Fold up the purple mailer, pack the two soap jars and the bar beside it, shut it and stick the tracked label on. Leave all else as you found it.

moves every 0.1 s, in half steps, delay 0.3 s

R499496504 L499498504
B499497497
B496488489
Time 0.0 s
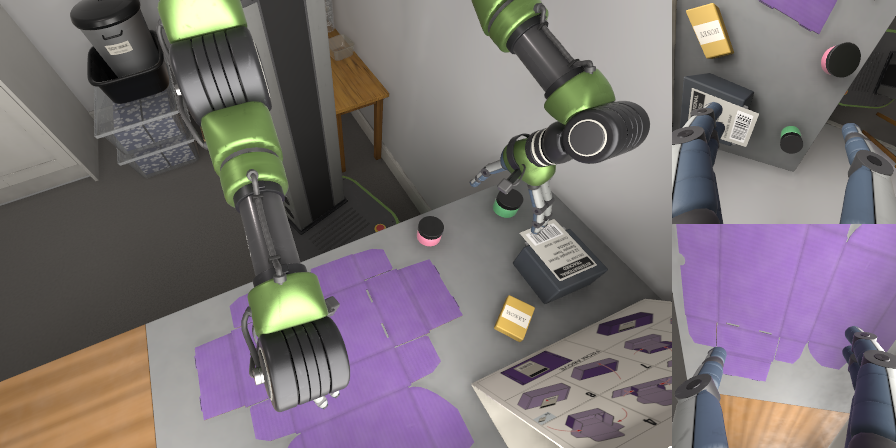C556 R470645283500600500564500423126t500425646i512574647m488574647e456562349 L570645355500600500436500577126t500575645i512426647m488426647e549557416

B491475479
B487464470
B484455463
B482449457
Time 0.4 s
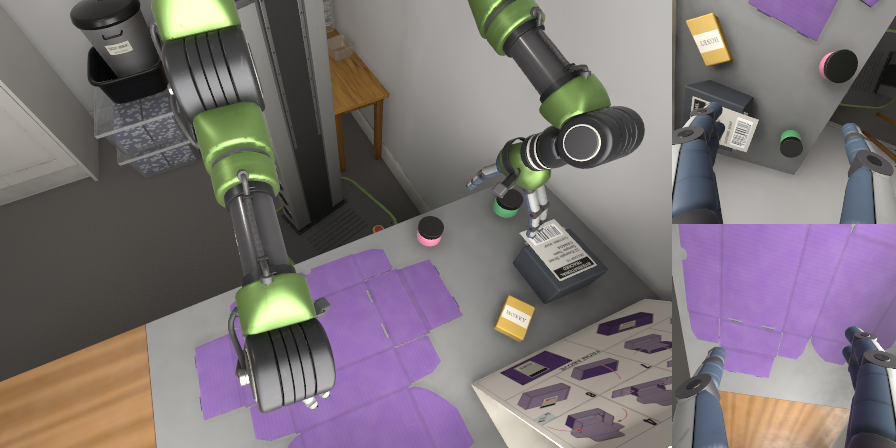C556 R461644282499600500561500421126t500425646i512574647m488574647e447562347 L563645351499600500439500579126t500575645i512426647m488426647e543557412

B480446454
R502498504 B479447454
B481450456
B483456461
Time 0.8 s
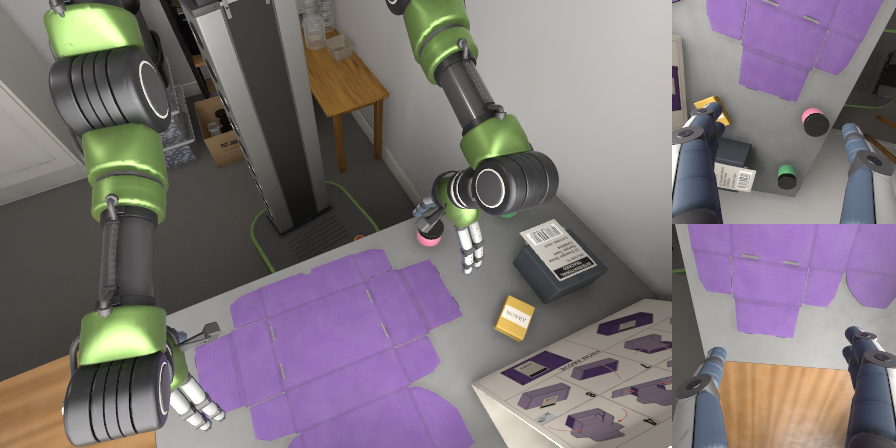C556 R415645276500600500551500414126t500425646i512574647m488574647e412562344 L525645332500600500449500586126t500575645i512426647m488426647e515557396

B487464468
B490473477
B495485487
hold
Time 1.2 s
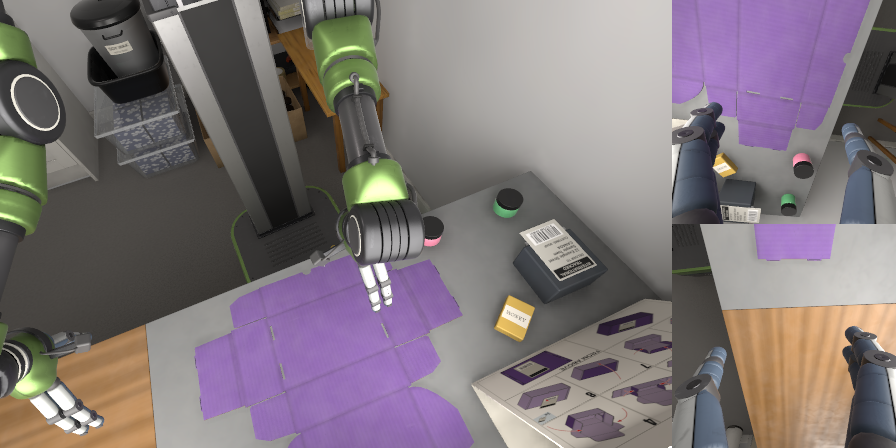C556 R374645278500600500541500409126t500425646i512574647m488574647e379562345 L490645320501600500460500591126t500575645i512426647m488426647e487557384

hold
hold
hold
hold
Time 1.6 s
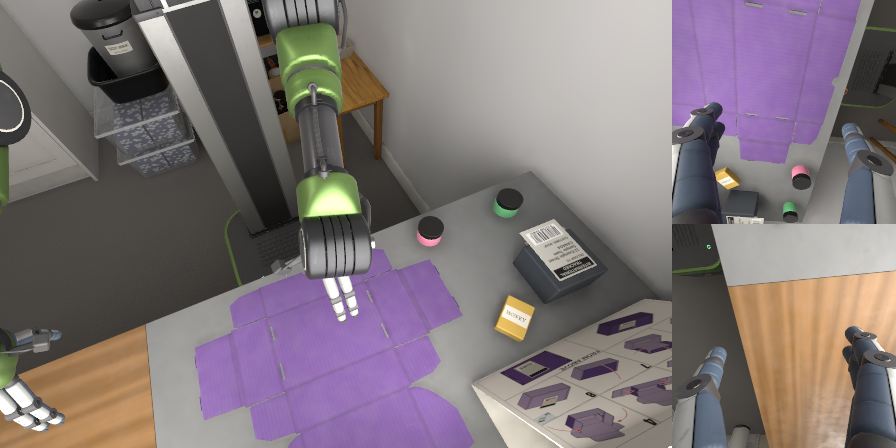C556 R367645279500600500538500408126t500425646i512574647m488574647e373562345 L483645318500600500462500592126t500575645i512426647m488426647e482557382

hold
hold
hold
hold
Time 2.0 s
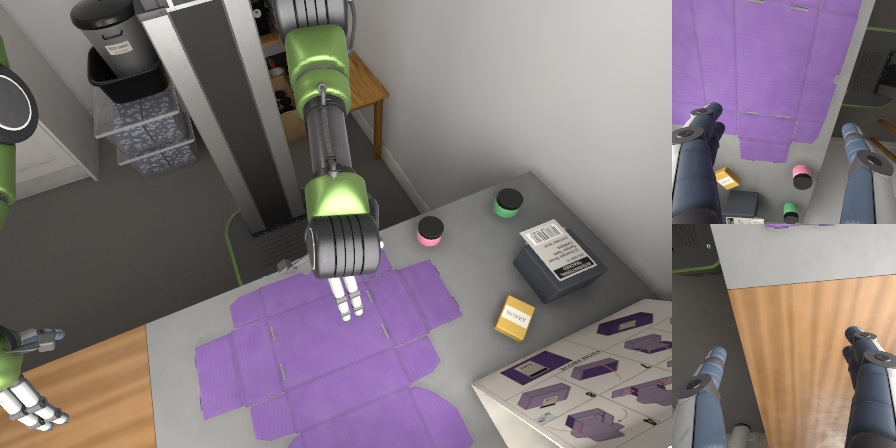C556 R367645279500600500538500408126t500425646i512574647m488574647e373562345 L483645318500600500462500592126t500575645i512426647m488426647e482557382

hold
hold
hold
hold
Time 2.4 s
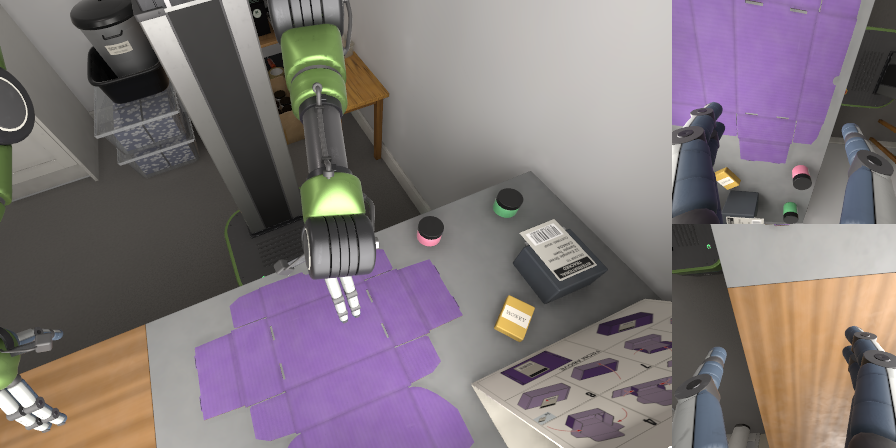C556 R367645279500600500538500408126t500425646i512574647m488574647e373562345 L483645318500600500462500592126t500575645i512426647m488426647e482557382

R516500504510490496500t500507500i500493500m500493500 L516500502499512508500t500492500i500508500m500508500
R535502505520480493500t500512500i500488500m500488500 L534504501497524518500t500488500i500512500m500512500
R570502509523462486500t500511500i500489500m500489500 L551506501490540526500t500489500i500511500m500511500
R602504515518446477500t500511499i500490499m500490499 L562510501477552530500t500489500i500511500m500511500
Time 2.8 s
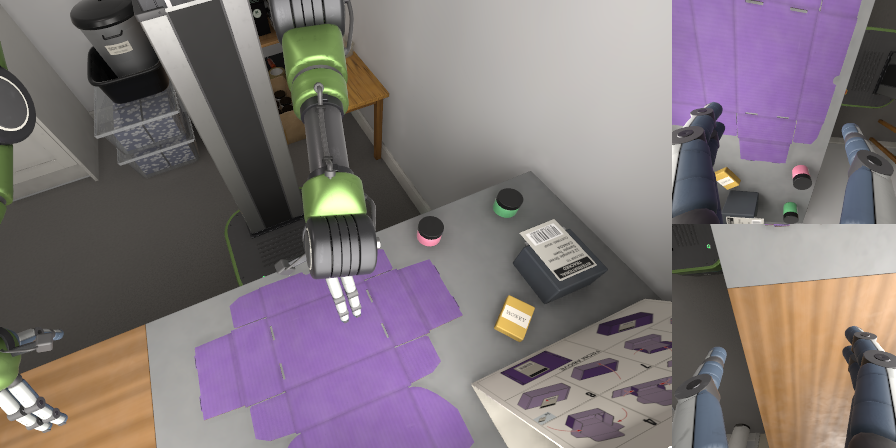C556 R367645279501600501539501408126t500427646i512572647m488572647e373561344 L484645318499600500463500593126t500573646i512428647m488428647e482556382

R627506521508432469500t500511500i500489500m500489500 L569512504464562531500t500489500i500511500m500511500
R645508526500422461500t500511500i500489500m500489500 L573512506456570530500t500489500i500511500m500511500
R655510528491414458500t500512500i500488500m500488500 L572510507449580525500t500489500i500511500m500511500
R660512530486408455500t500511500i500489500m500489500 L571510505445588519500t500489500i500511500m500511500
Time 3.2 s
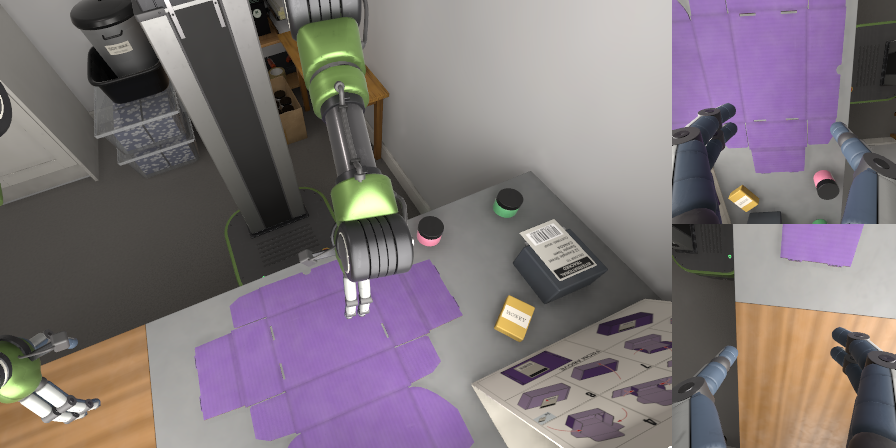C556 R379647279508599513559506419100t500441646i512558647m488558647e377553336 L491647317485599495484503599101t500560646i512442647m488442647e487553379

R664514527482404454500t500503500i500498500m500498500 L572512503445594513500t500499500i500501500m500501500
R666514526477402454500t500501500i500499500m500499500 L571514500446598506500t500491499i500507499m500507499
R665516525473402455500t500503500i500498500m500498500 L567512499451600500500t500496500i500504500m500504500
R661514523470404458500t500514498i500489499m500489499 L563512499454600492500i500504500m500504500
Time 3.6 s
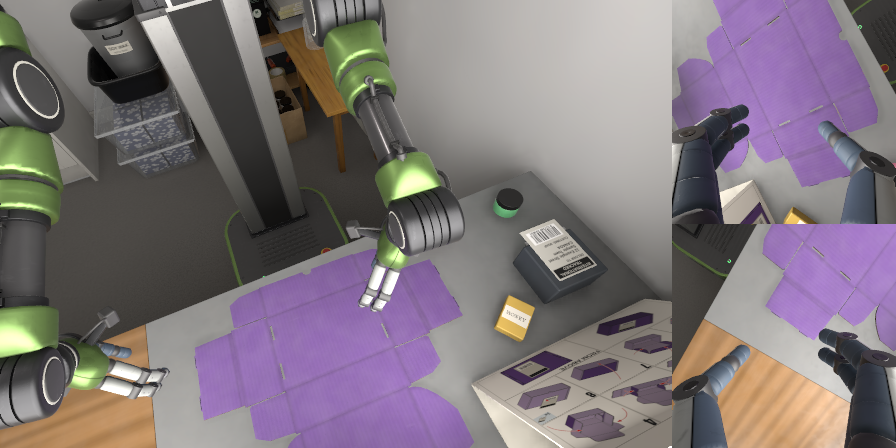C556 R408649283526595516591482463073t500454646i512545647m488545647e389561346 L504649316462590478531535588075t500546646i512455647m488455647e494562390

R623512521457424461500t500503500i500496500m500496500 L549508500452582481500
R573506516444454467500 L533506504447556472500
R529504514434478465500 L514504508441534465500
R507498514428492465500 L503500510435518463500
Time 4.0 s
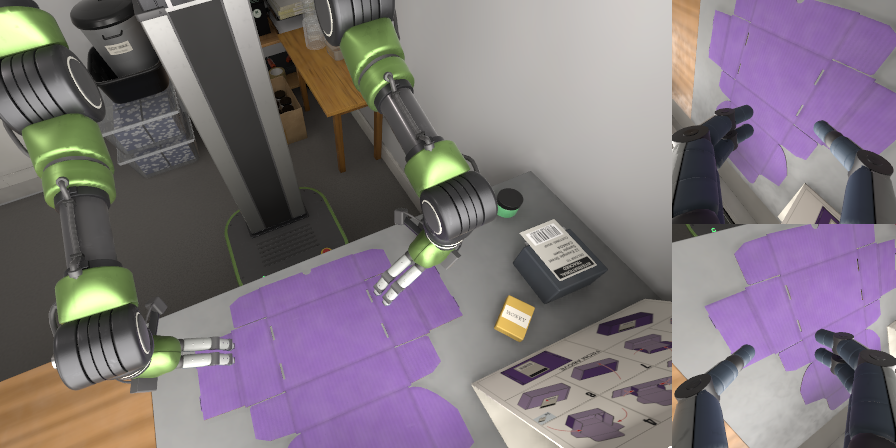C556 R432651286537591519591460513061t500462645i512540646m488540646e394565352 L514651315451584478567553552067t500542646i512459647m488459647e497563393

R500498511428496465500 L498498510431510464500
R501498509432498466500 L499498508434506467500
R502500505445498471500 L500500506444504473500
R500500504462498481500 L501500503464502483500
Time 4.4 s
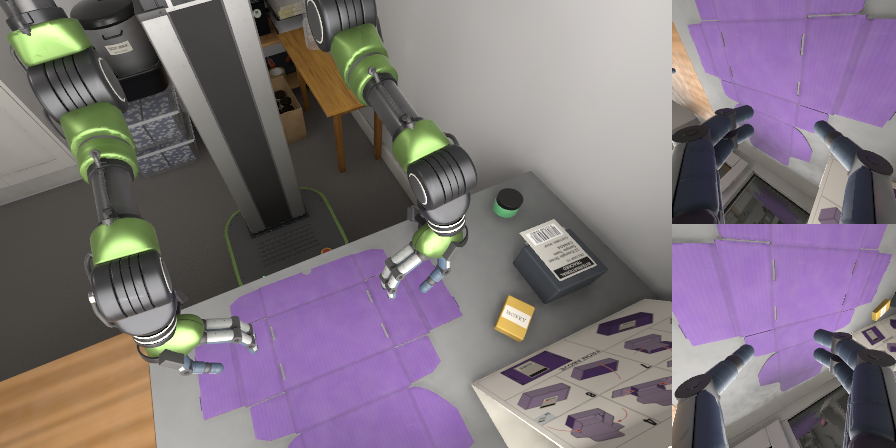C556 R439652287554584490578456545065t500458646i512541647m488541647e386579378 L517652316462581455586549516067t500542646i512459647m488459647e490577415

hold
hold
hold
R499498502 L497498503
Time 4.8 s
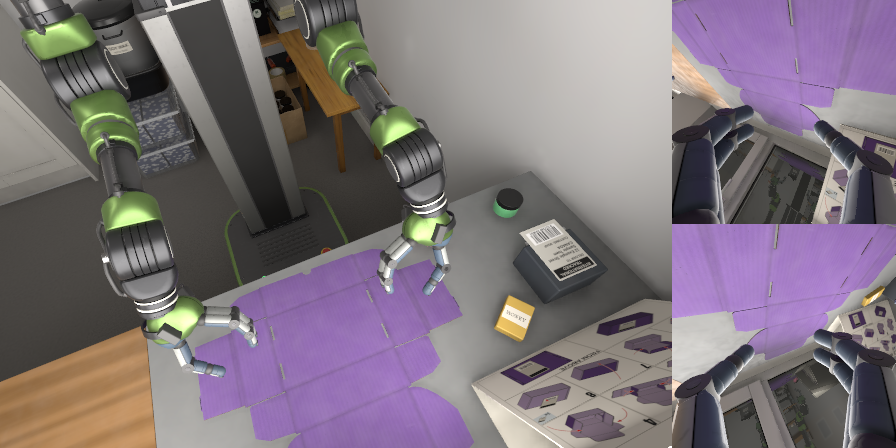C556 R440652288564572471572459557065t500458646i512541647m488541647e381583389 L518652316470572437591541503067t500542646i512459647m488459647e485581426

hold
R499504502e501506496 L499504504e500506500
R499520502e501520496 L499518502e501520498
R499538502e501536496 L499538502e501536498
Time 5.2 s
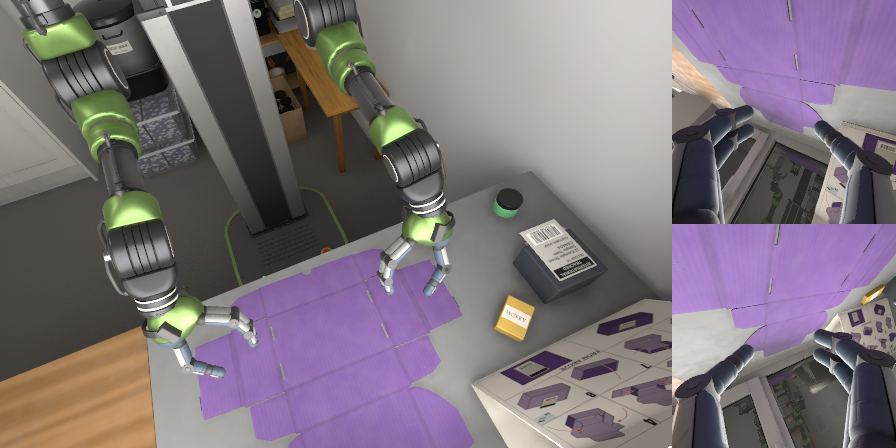C556 R440652287564571470571459557065t500458646i512541647m488541647e381583390 L517652316470571436591541503067t500542646i512459647m488459647e484582427

R499554502e502548494 L500554500e501548496
R499564502e502552494 L499564502e502552494
R499562502e502554494 L499560502e501554496
R499558502e501554496 L499556502e501554498
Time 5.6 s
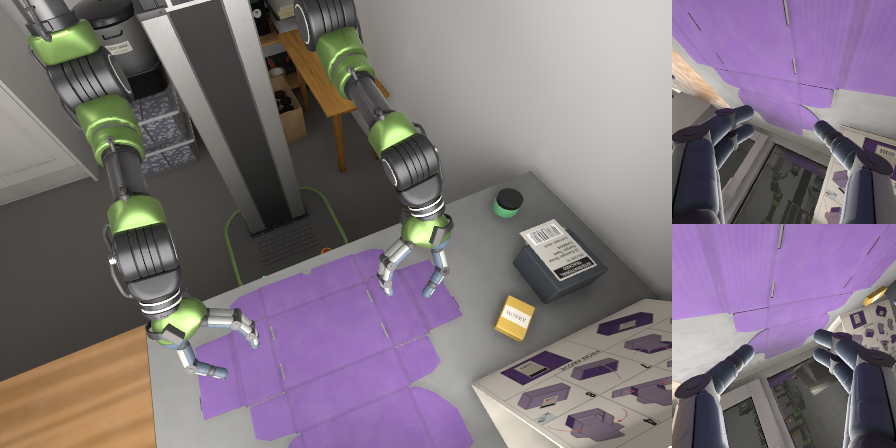C556 R440657287564571470571459557065t500458646i512541647m488541647e381587390 L517657316470571436591541503067t500542646i512459647m488459647e484586427

R499546502e501554498 L499546502e500556500
R499530502e500548500 L499532502e499548502
hold
hold
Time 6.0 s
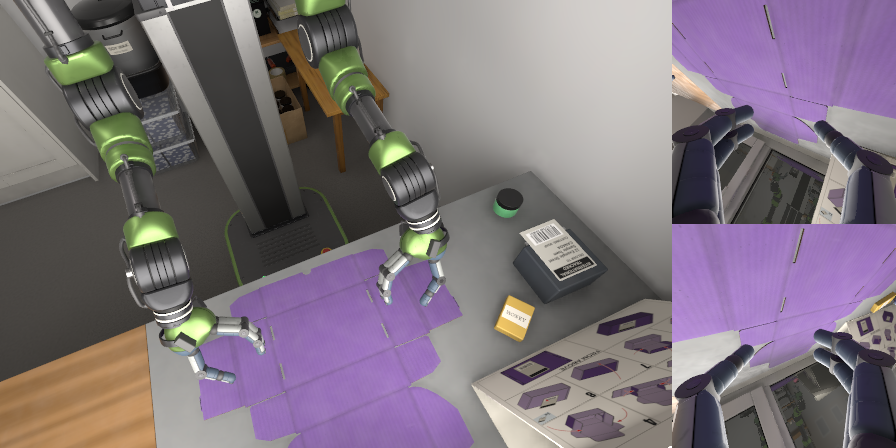C556 R440667287564571470571459557065t500458646i512541647m488541647e381596389 L517667316470571436591541503067t500542646i512459647m488459647e484595427

hold
hold
R501502487 L504500489
R504504474 L512502475
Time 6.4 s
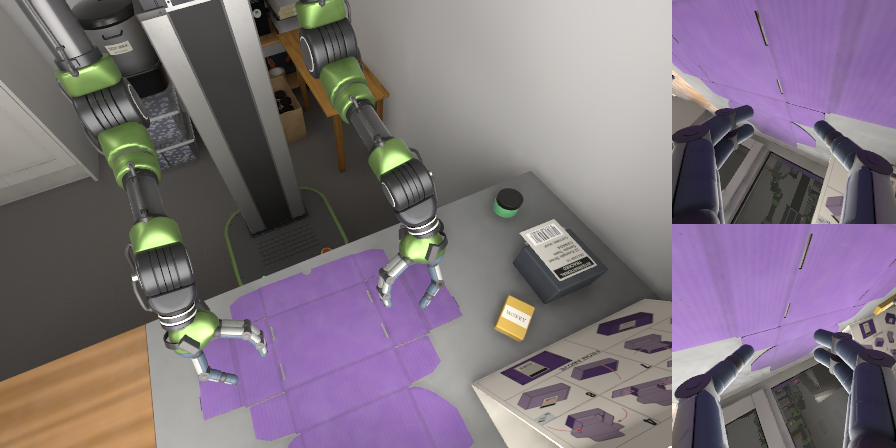C556 R440669287564571470571459557065t500458646i512541647m488541647e381600390 L517669316470571436591541503067t500542646i512459647m488459647e484599427

R508506458 L518506460
R512510449 L521510452
R511518446502502501500 L522518451498500499500
R511526451 L522524455
R509532462 L516530465
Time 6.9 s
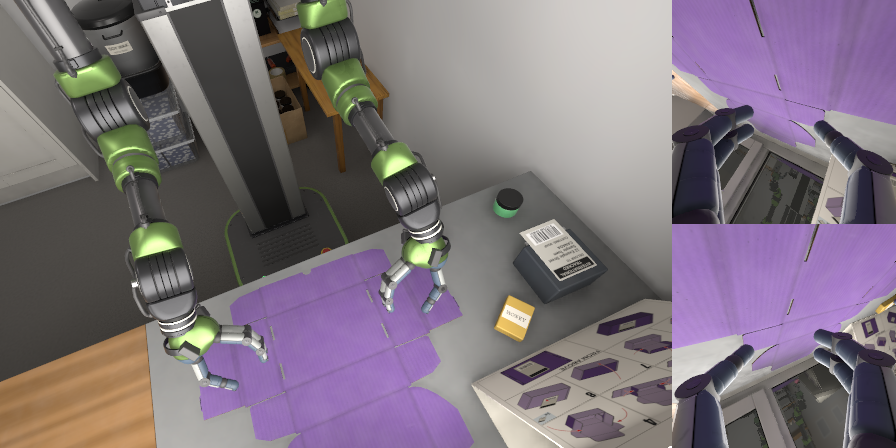C556 R441670283564571470571459557065t500458646i512541647m488541647e383599384 L519670311470571436591541503067t500542646i512459647m488459647e487597421

R505534476 L511534478
R502534490 L504534491
R500530500 L499532497
R500524506 L496524505
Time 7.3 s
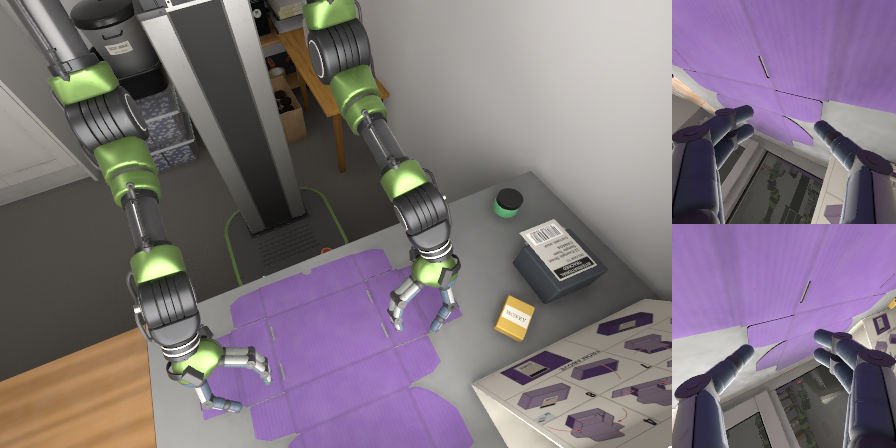C556 R442675275564571471572459556065t500458646i512541647m488541647e387595374 L523674304470571436591541502067t500542646i512459647m488459647e491593411

R499514513 L491516512
R496508526 L484508524
R492504542 L477502536
R484504550 L469502546
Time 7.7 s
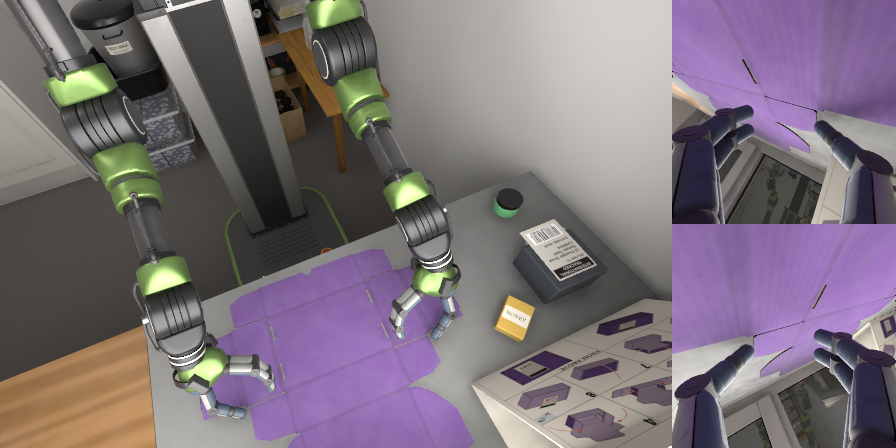C556 R443680274564571470572459556065t500458646i512541647m488541647e388594372 L523680303470571436591541502067t500542646i512459647m488459647e493591408

R475504552 L465500549
R464504557501498498500 L459502555t500500499
R456504562 L452502561
R449504568 L447502569
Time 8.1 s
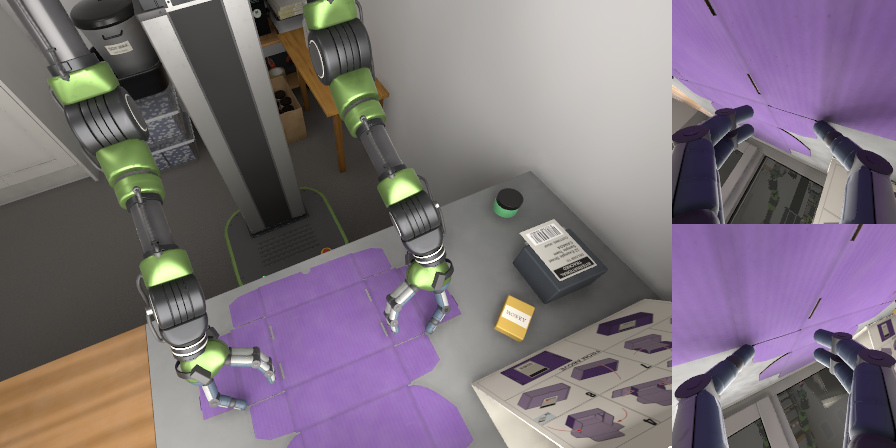C556 R441680280564571470572460556065t500458646i512541647m488541647e385597379 L520680308471571436591540502067t500543646i512459647m488459647e489595416

R445502573 L442502576t500499500
R442502576t500499500 L440502579501498503500
R441502578503498499500 L438502579
R444502575 L442502576t500499501
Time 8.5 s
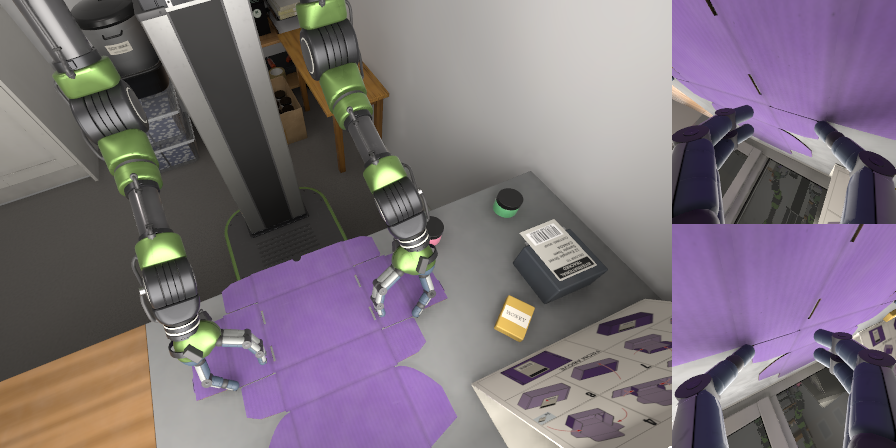C556 R435680289564571470571460557065t500459646i512541647m488541647e379601391 L512680318471571436592540502067t500543645i512459647m488459647e482600429

R448502570 L446502571
R454502561 L451502564
R462502552 L460502553499498502500t500499500
R477498525t500499500 L476498527
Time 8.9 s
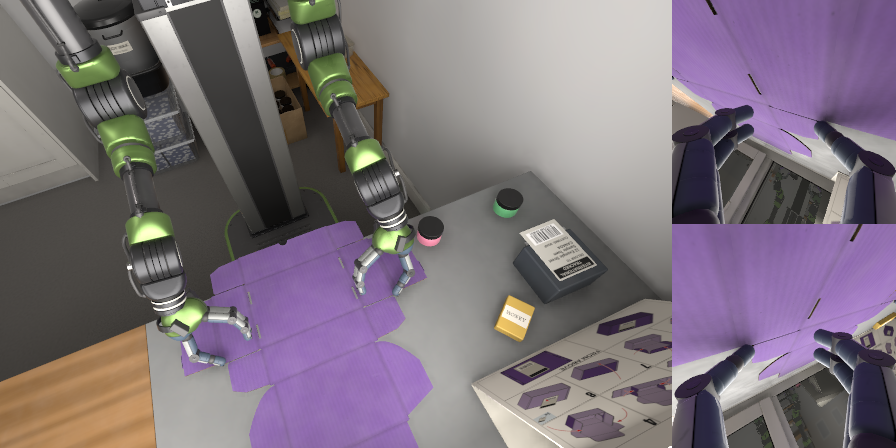C556 R426680301564571471571459558065t500458646i512541647m488541647e373602404 L503680330471571436591540503066t500542645i512459647m488459647e477602443

R488492502 L494492504
R498484488 L504484491
R499478487 L508478490
R500482494 L504480495t500501500
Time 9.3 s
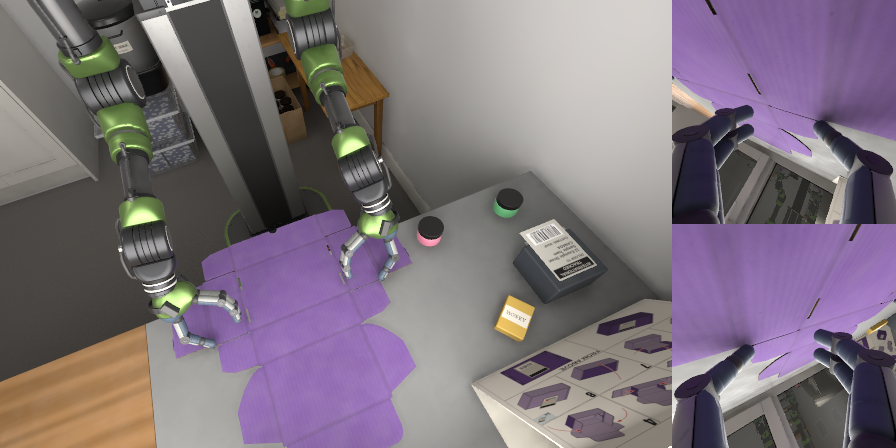C556 R420680308565571471571459558065t500458646i512541647m488541647e371602410 L498680338471571435591541504066t500541646i512459647m488459647e474602450

hold
hold
L499498502
hold
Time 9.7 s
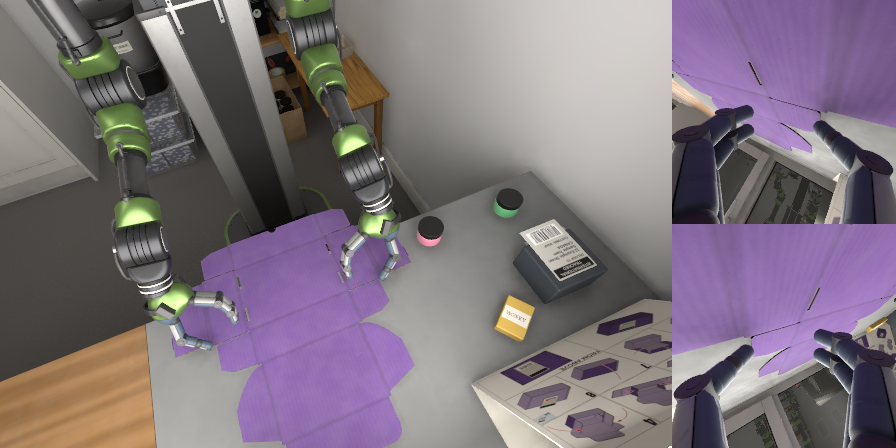C556 R420677306565571472571459557066t500458646i512541647m488541647e372602410 L499677336471571435591541504066t500542646i512459647m488459647e474602449

hold
R496490488509506495500 L476474516505496493500
R495480474518512488500 L446452532509492488500
R498470456528518479500 L403448554515488484500
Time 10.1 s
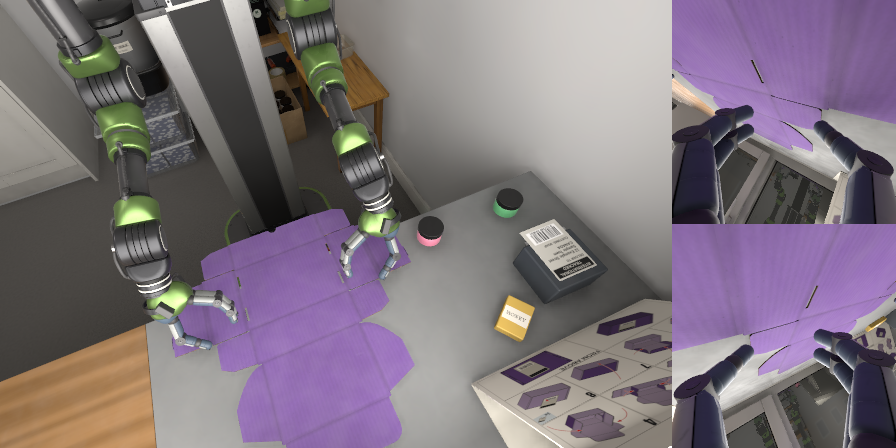C556 R420677306565571472571459557066t500458646i512541647m488541647e372602410 L499677336471570435591541504066t500542646i512459647m488459647e474602449

R502470447534522475500 L371460565516484481500
R511470435538528470500 L346478572518482477500
R519474430540530469500 L332496575519482475500
R527480427543530468500 L330514574520482476500
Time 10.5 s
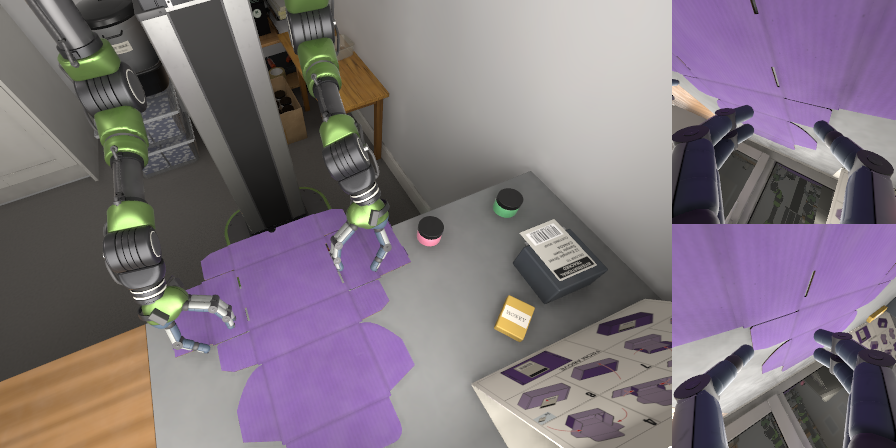C556 R420674301568568474571448548066t500457646i512541647m488541647e374602403 L489671342479576438593535511066t500542646i512459647m488459647e474601459

R530488426546530467500 L339530569520482476500
R531498428543530468500 L367550557517484479500
R528506436540528471500 L400566544516488483500
R524518451536526474500 L439562527511492489500
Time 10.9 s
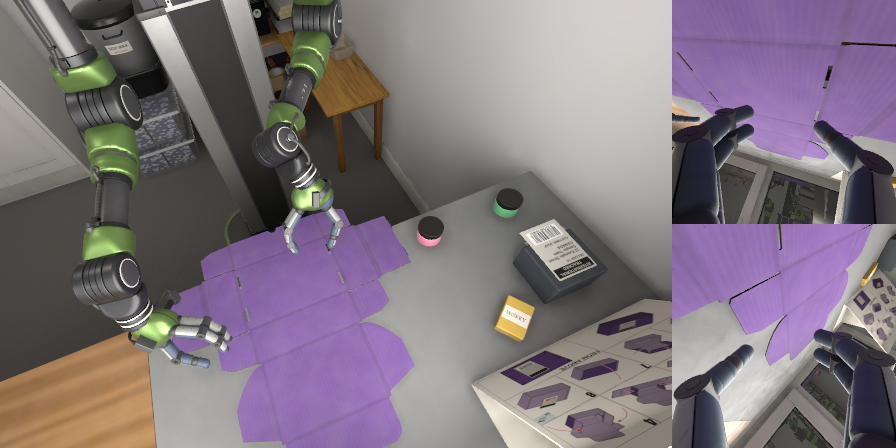C556 R423670290576561477565427521066t500457646i512541647m488541647e377600386 L463671354496584445595520524066t500542646i512459647m488459647e479602457

R517526468530522478500 L470548516
R509522484520514487500 L491534507
R504512495 L499530504
L499520502
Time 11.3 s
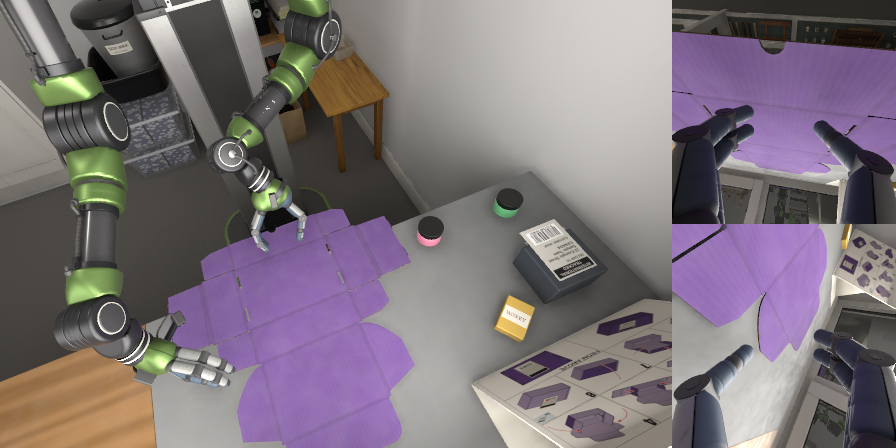C556 R428672279582552477552415494066t500457646i512541647m488541647e379594369 L448680361509587452594508532066t500542646i512459647m488459647e474602447

hold
hold
hold
hold
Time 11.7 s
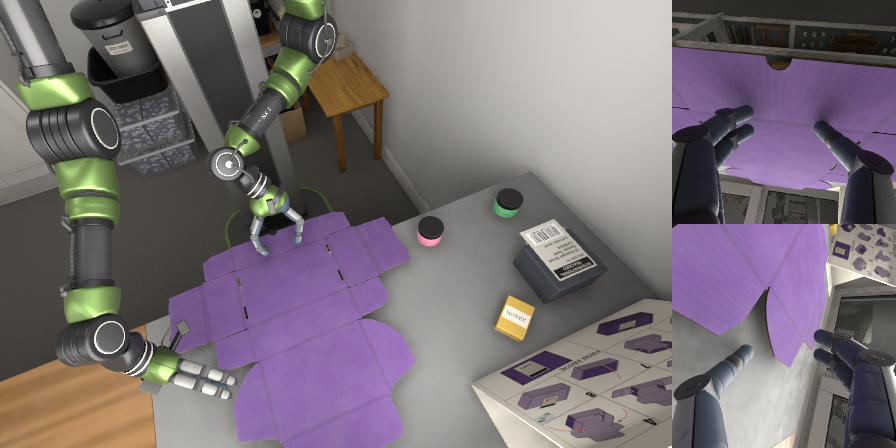C556 R429674278583550477548413486066t500457646i512541647m488541647e379592365 L447685361509588453594508532067t500542646i512459647m488459647e473602446

hold
hold
R501496503
Lt500499500
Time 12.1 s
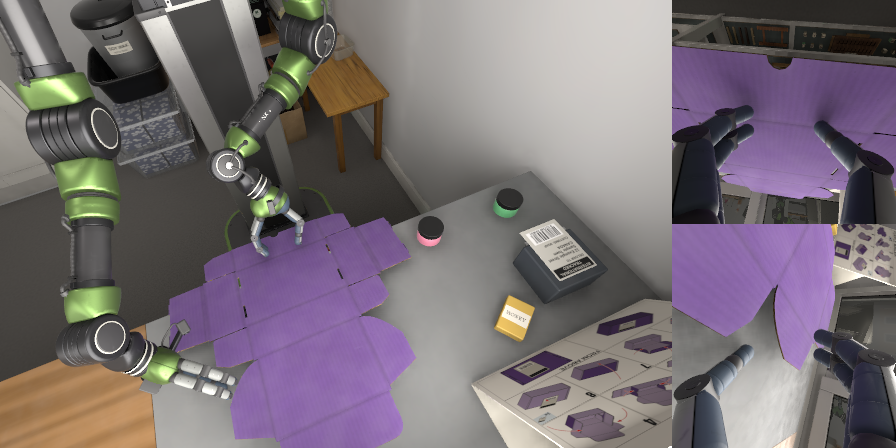C556 R429674278583550477548413486066t500457646i512541647m488541647e379592365 L447685361509588453594508532067t500542646i512459647m488459647e473602446

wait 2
R518496499497500497500
R533494492494500493500
R548494487492500493500
R554494483490500492500
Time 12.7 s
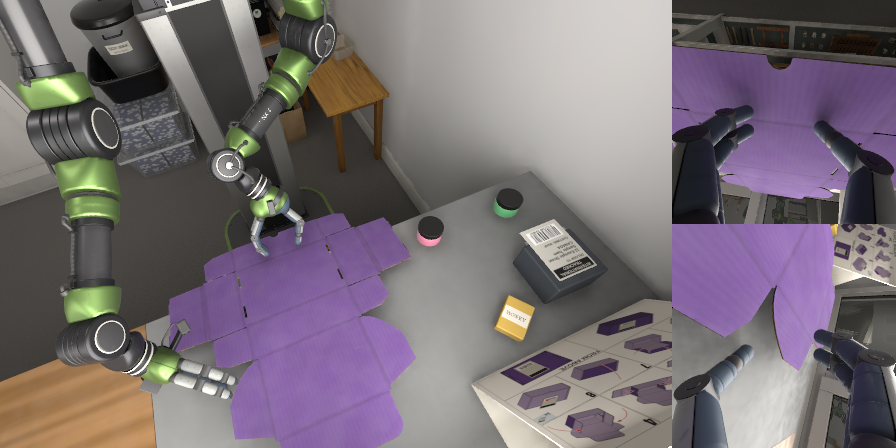C556 R429674278583550477548413486066t500457646i512541647m488541647e379592365 L447685361509588453594508532067t500542646i512459647m488459647e473602446

R555494486490500492500 L501496503498500499500
R551494486491500490500 L501492503496500500500
R536494491 L503482499488502497500
Rt500501500 L506474491482502497500
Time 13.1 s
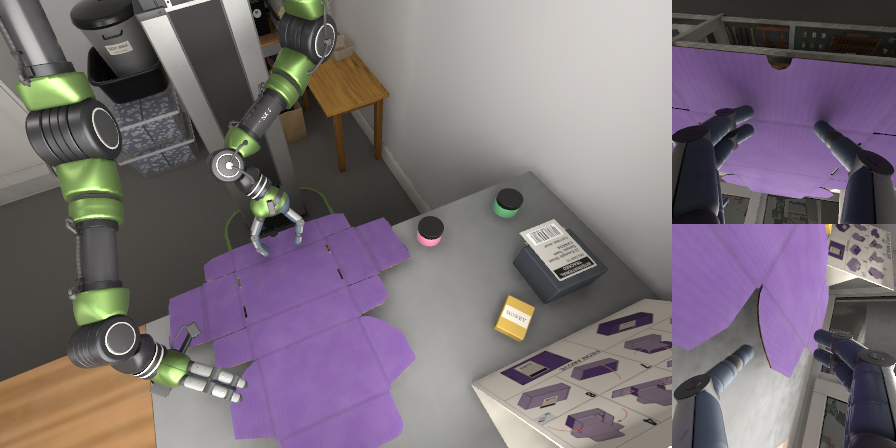C556 R436674275585546475545411490066t500457646i512541647m488541647e382590362 L447685361509588453594508532066t500542645i512459647m488459647e473602446

L514468469474502494500
L523470447468504494500
L530486430466504493500
L532504426468506494500t500501500
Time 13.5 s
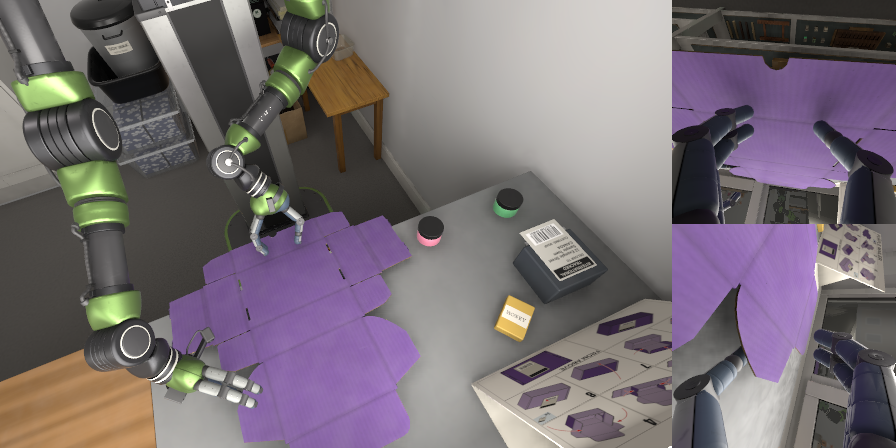C556 R442673273587541473541409493066t500457646i512541647m488541647e384589359 L447682360509584447595509531066t500542646i512459647m488459647e475602448

L523520442476504495500
Rt500501500 L516526465
L507524483492502499500
L504520495
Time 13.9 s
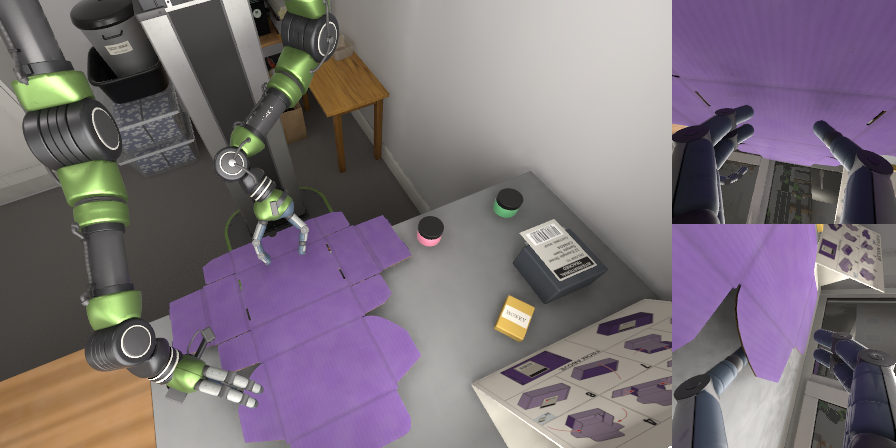C556 R442673273587541473541409493066t500457646i512541647m488541647e384589359 L452680348511573433596511527066t500542646i512459647m488459647e473602446

hold
R502498501
Rt500502500
hold
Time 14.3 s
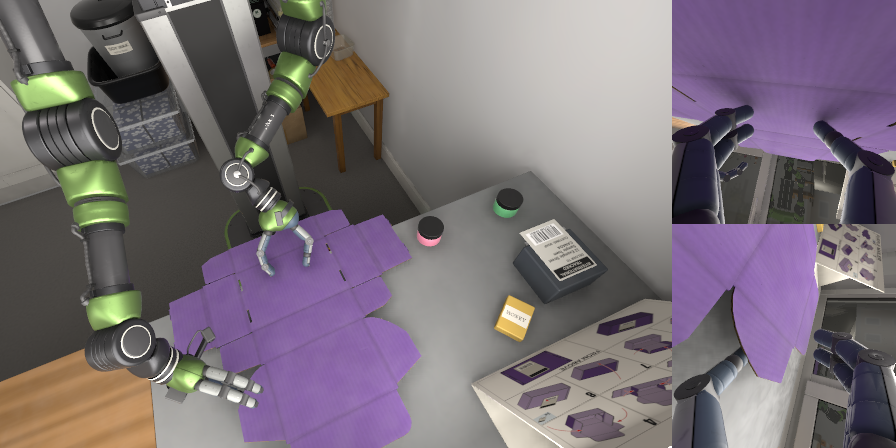C556 R442673274587541473541409493066t500457646i512541647m488541647e384589359 L453683345512569429596510526066t500542645i512459647m488459647e472602444

Lt500501501
L502512501
hold
R500490500496498499500
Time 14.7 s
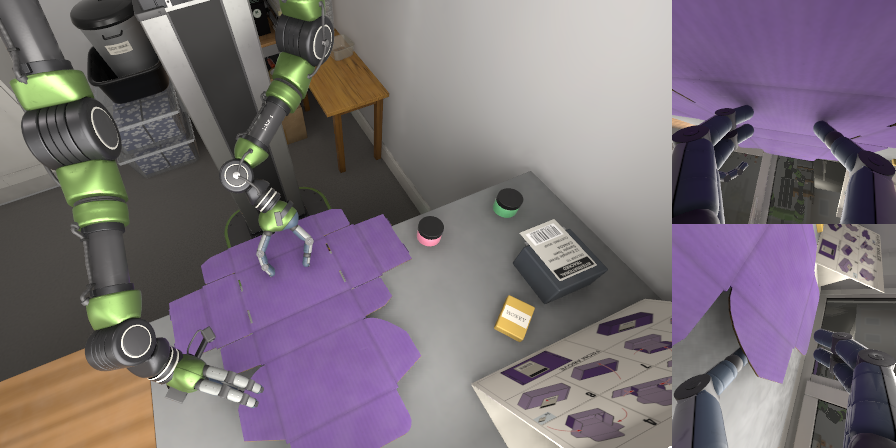C556 R442673274587541473541409493066t500457646i512541647m488541647e384588359 L453683345512569429596510526066t500542645i512459647m488459647e471602443

R498476499494494493500
R494458498492488488500
R493440497493482486500 Lt500501502
R490422498493478486500t500503500
R488408504493474486500
R485400511493472486500
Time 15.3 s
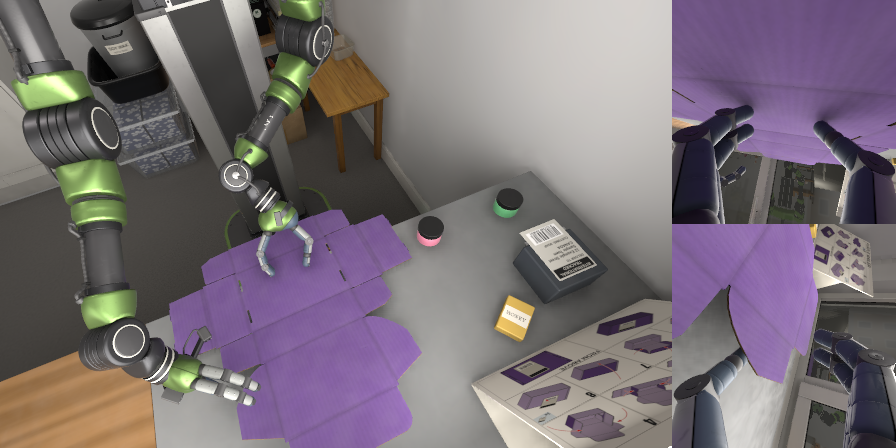C556 R441667273590536477537407498066t500457646i512541647m488541647e382589360 L453683345513569429596509526066t500542645i512459647m488459647e471602443

R479396520493470484500
R476396533493466484500t500503499 Lt500502501
R467400549494464483500t500504499
R462412569496466483500
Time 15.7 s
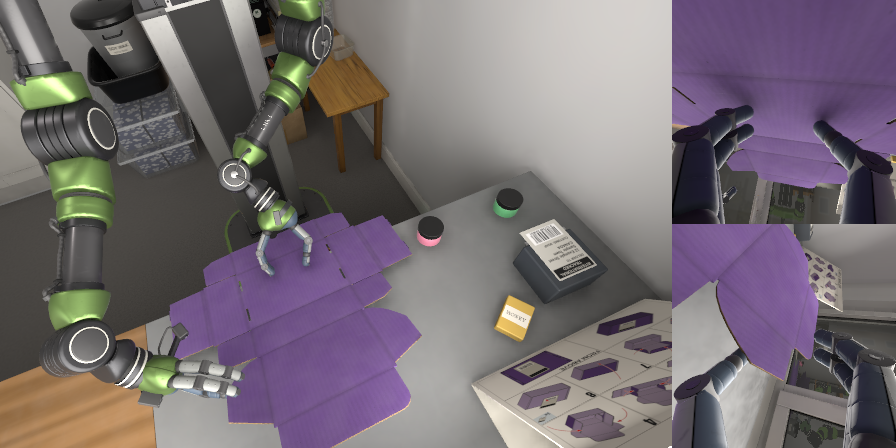C556 R439652275595528489529405507066t500457646i512541647m488541647e379591363 L453682345514569429596508526066t500542646i512459647m488459647e471602443

R458426582497470481500
R456442594498476484500
R457454603496480488500t500503500
R456466610497482492500t500499501
